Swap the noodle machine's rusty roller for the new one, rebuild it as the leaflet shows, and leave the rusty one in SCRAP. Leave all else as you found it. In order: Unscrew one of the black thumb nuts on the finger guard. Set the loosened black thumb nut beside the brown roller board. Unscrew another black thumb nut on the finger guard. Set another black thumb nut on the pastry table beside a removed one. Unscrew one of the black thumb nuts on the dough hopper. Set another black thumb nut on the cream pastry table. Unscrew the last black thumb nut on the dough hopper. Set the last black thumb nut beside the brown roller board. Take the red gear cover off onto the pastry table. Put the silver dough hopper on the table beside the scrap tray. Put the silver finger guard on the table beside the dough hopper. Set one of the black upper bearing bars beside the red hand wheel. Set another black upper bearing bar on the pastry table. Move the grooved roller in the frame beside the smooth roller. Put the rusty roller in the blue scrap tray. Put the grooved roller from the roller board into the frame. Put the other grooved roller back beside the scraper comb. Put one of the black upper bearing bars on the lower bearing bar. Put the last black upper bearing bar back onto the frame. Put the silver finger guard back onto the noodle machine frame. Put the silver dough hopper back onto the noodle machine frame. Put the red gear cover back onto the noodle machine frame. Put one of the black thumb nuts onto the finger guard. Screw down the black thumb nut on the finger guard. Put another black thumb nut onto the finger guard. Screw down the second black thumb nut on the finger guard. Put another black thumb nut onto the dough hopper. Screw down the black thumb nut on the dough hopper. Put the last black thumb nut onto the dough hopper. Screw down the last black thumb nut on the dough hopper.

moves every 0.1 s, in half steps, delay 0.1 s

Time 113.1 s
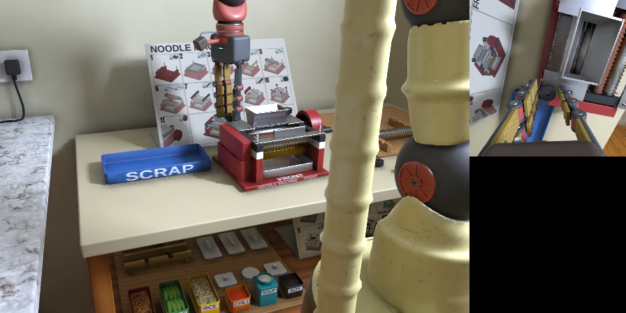C523 R496578506500600499554499416034e543467423

R502496499502618499500
R502498499500618500487
R504498499500620500500
R502498499500612500500
R502496499500574500500
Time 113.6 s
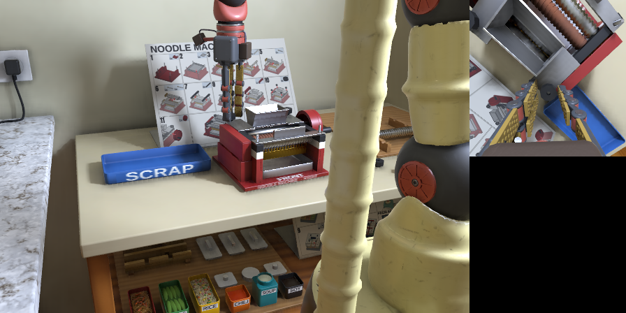C523 R496578506500600500448500415033e544467422

R501496497500522500500
R504496499500460500500
R504496501500412500500
R504496501500386500500
R504496501501378502500
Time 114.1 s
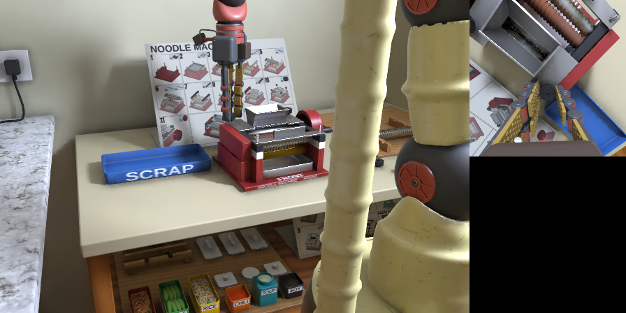C523 R495578506500600499470499405026e543467423

R504496501501378502500
R504496501501378502500
R504496501501380502500
R504496501501380502500
R504496501501380502500
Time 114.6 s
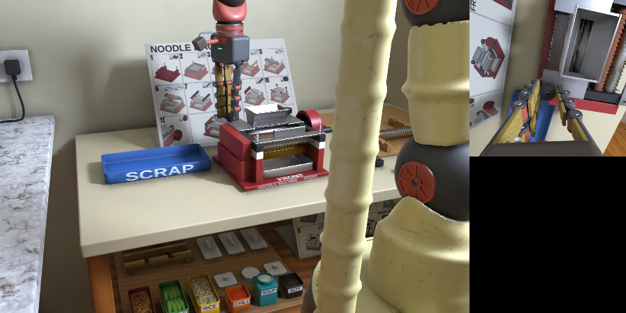C523 R495578506500600500567500426026e543467423

R504496501500378500500
R503496501500378500500
R503496501501378502500
R503496501501380502500
R504496501501380502500
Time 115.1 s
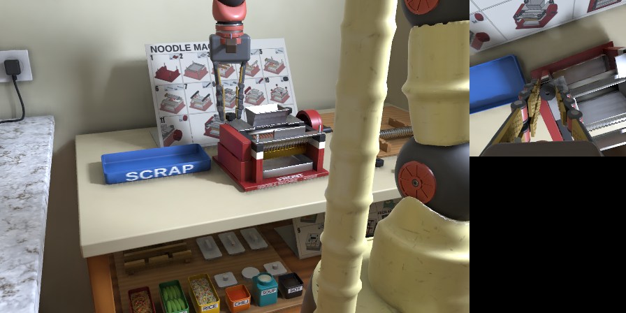C523 R495578506500600500598500519026e543467423

R504496501501380502500
R504494501501378502500
R504494501500378500500
R504494499500378500500
R504492499499380503500
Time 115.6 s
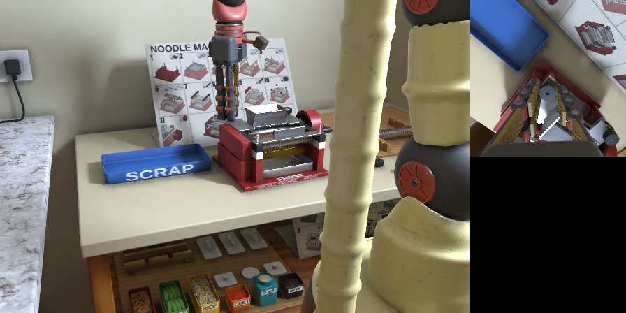C523 R495578506500600500534500594026e543467422

R504492499499380503500
R502494499501380502500
R502496499500388500500
R504494499500426500500
hold
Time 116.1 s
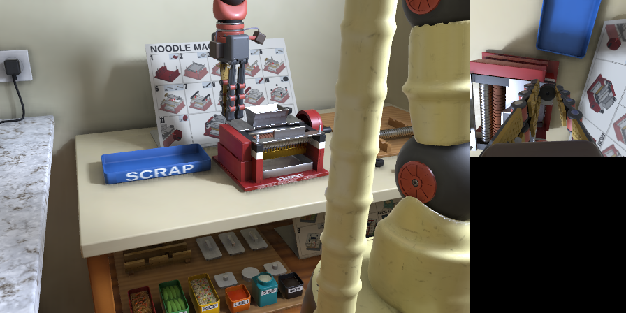C523 R496577506500600500439500579026e544467422

R504496499
hold
hold
R504478499
R506458498
R521436500502504499500
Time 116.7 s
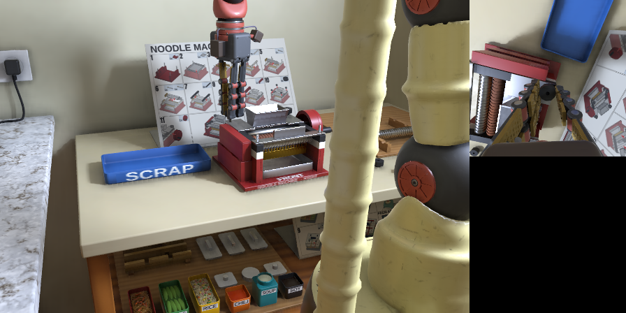C523 R496575506500600500435500576026e544466422

R543430497500512500500
R575440498500528500500
R599460497500542500500
R612484497500558500500
R616496496499568498500
